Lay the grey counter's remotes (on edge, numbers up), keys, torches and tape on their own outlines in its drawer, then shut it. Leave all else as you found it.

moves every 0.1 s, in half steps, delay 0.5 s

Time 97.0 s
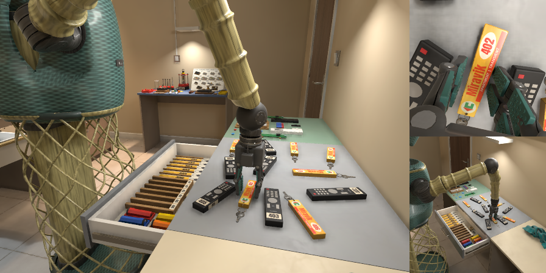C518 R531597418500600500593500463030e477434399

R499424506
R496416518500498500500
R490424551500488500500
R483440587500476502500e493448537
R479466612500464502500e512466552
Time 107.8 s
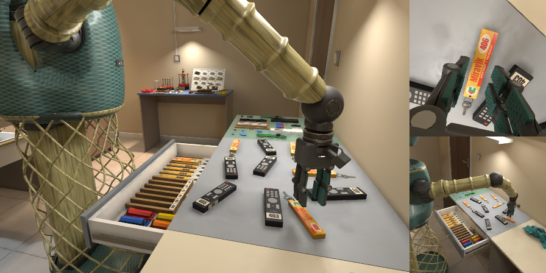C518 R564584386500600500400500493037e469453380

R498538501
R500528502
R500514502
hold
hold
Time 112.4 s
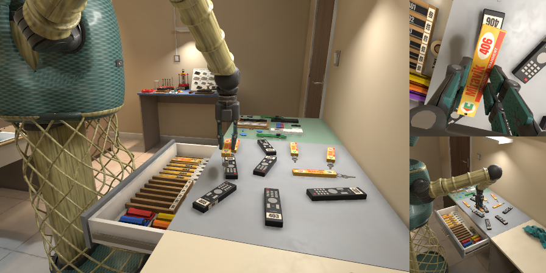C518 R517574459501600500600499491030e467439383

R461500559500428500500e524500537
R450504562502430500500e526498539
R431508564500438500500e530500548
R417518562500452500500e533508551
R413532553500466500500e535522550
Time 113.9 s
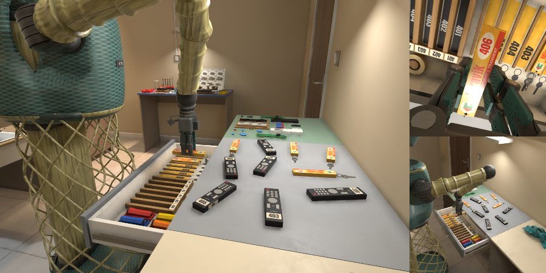C518 R480598498500600500525500597030e490455413

R461544509
R474542506
R482530506
hold
hold
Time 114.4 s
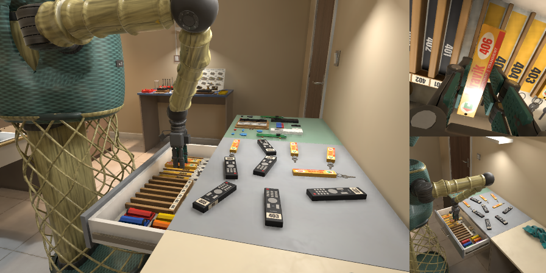C518 R470612501502600500525500597030e494473417

hold
R500500500
R498502500
R496506501
R495508503500500502500
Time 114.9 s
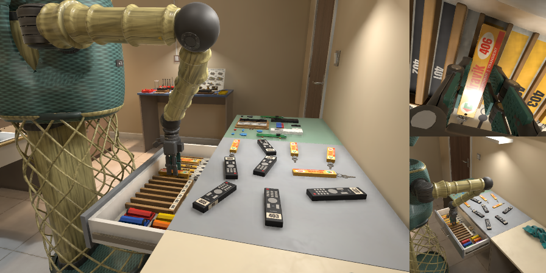C518 R463621502501600500525500597030e495483419

R493508504
R493508504e500514502
R495510503498502500500e500514498
R500498500500500500500
R500498500
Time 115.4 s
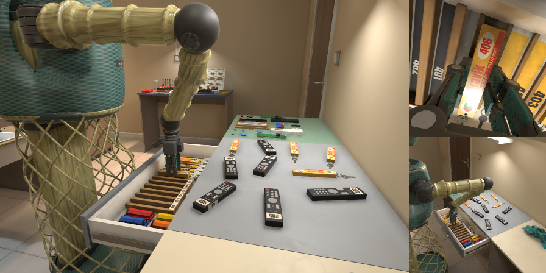C518 R462622502500600500526500597030e495484420

hold
hold
hold
hold
R500502500498502500500
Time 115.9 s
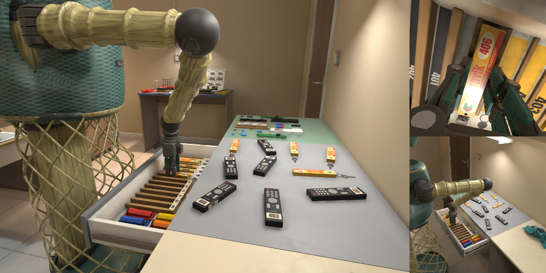C518 R461623503499600500526501597030e495485420

R500504502
R500506502
hold
hold
R501496504
R501486506
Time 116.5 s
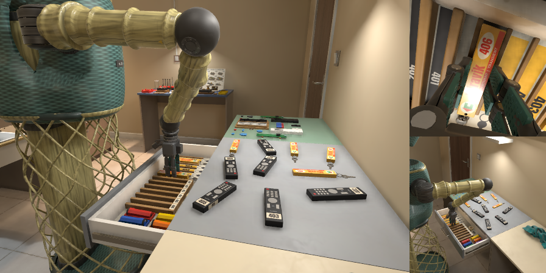C518 R461623503499600499526501597030e495485420

hold
R500494502
hold
hold
hold
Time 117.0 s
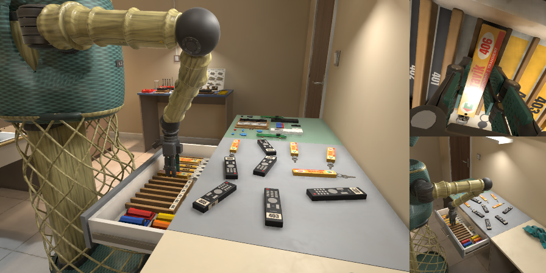C518 R461623503499600499526501596030e495485421

R500504500
R500510500
R500512500
R500510500
R500510500
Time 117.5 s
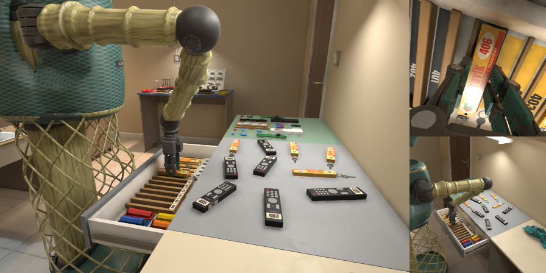C518 R461621504500600499526501596030e495484421

R500510502
R500506502
R500500500
hold
hold
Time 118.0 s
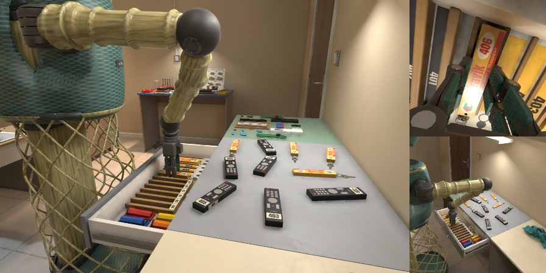C518 R461624504500600499526501596030e495486422

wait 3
R500500502500500500510
R500500502500500500507
hold
hold
R500498500
R500478500
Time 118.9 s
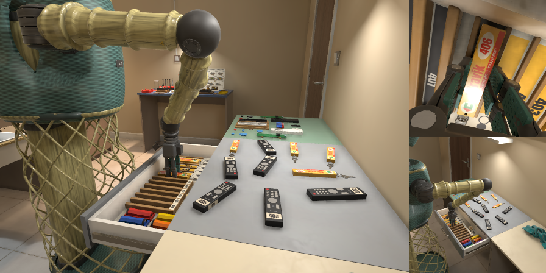C518 R461625504500600499526501596030e495486422

R504454501500502500500
R527432507500520500500e494448480
R554418515500540500500
R577412521500554500500e489438471
R589412523500562500500e487446470
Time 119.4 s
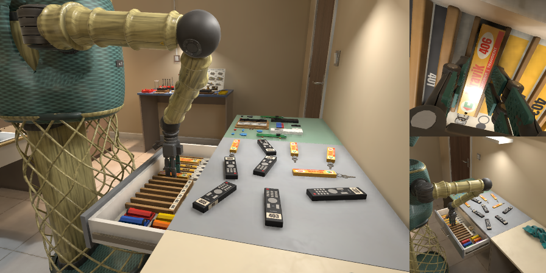C518 R461624504500600499526501596037e496486422

R595412525500568500500e487450476
R595414525500568500500e489456485
R602428529500568500500e495466495
R610446529500570500500e501482506
R620468531500570500500e508500518
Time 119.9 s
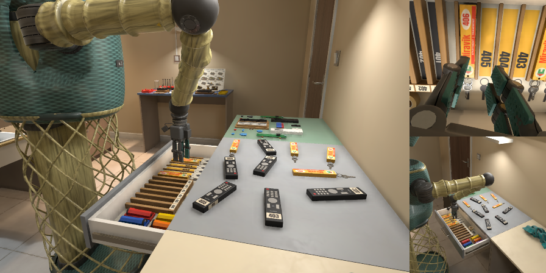C518 R477602508500600500560500580037e493469415

R624488532500568500500e513514530
R622498533500564498500e517520539
R616500532500560498500e517520541
R595500525500550498500e514514536
R566502518500536498500e510512527
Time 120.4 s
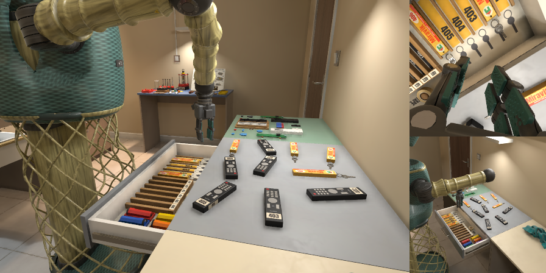C518 R505584516499600499596501527037e493462415

R535500508501518496500e505506514
R512502503500506498500e502504507
Re500500500
hold
R500500500499500498506
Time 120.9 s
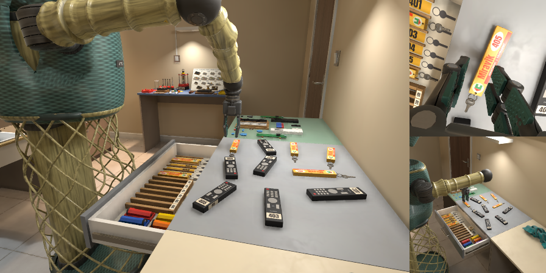C518 R533584523499600500597501477037e496467425

R500514500
R500530500500498500500e503522505
R500542498e502532500
R500546498500498500500e503532505
R498540500e504526509
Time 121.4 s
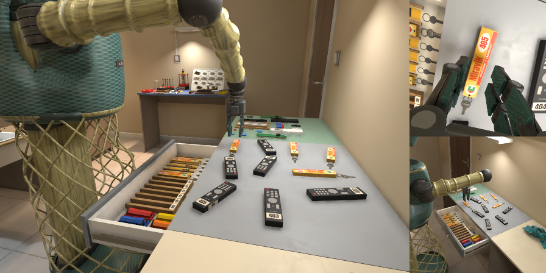C518 R534584523500600500597500474037e497467426

R498532501e502522507
R500520502e503512503
hold
hold
hold
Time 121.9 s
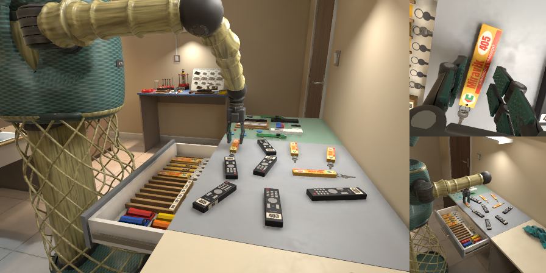C518 R534594523500600500597500475043e497473427

R500500500500500500479
hold
hold
hold
R500498502
